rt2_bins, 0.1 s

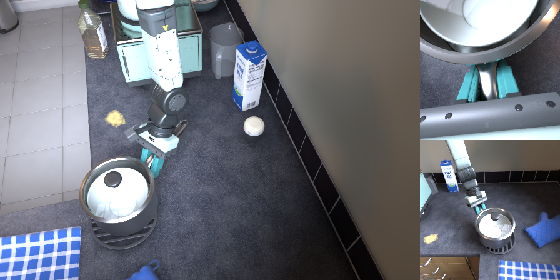R 449 -100 85, 29 -36 -89, -78 -62 0, 25. Camera 975 -74 884, -58 15 -80, 24 97 1

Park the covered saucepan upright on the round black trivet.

0 131 126 128 128 128 132 255
